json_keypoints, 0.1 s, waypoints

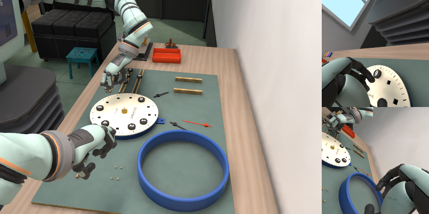R 490 -309 173, 15 27 -95, 45 84 31, 17, tips 14 18 90, 14 60 92, 5 37 62. L 404 68 78, -1 1 -100, 54 84 0, 21, tips 14 -16 91, 14 -63 92, 5 -37 62. Base. Camera 622 -597 520, -8 79 -60, 99 12 3
{"right": {"points": [471.5, -341.9, 286.6, 481.4, -325.0, 166.8, 498.0, -293.7, 178.3], "thumb": [13.6, 18.4, 90.3], "index": [14.0, 59.6, 91.9], "middle": [5.1, 36.8, 62.0]}, "left": {"points": [404.9, 66.4, 197.7, 415.2, 84.8, 77.8, 392.9, 50.4, 77.6], "thumb": [14.1, -16.0, 90.6], "index": [13.8, -62.5, 91.8], "middle": [5.4, -36.8, 61.9]}, "base": [0.0, 0.0, 0.000]}

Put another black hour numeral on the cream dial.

{"right": {"points": [471.7, -342.7, 285.8, 481.7, -325.5, 166.1, 498.0, -294.9, 177.4], "thumb": [13.1, 18.1, 90.3], "index": [13.5, 60.2, 92.0], "middle": [5.2, 36.1, 61.0]}, "left": {"points": [403.9, 147.0, 196.2, 417.2, 160.4, 75.9, 385.8, 133.4, 76.6], "thumb": [14.2, -16.6, 90.7], "index": [13.8, -62.7, 91.8], "middle": [5.4, -36.9, 62.0]}, "base": [0.2, -0.3, -0.001]}
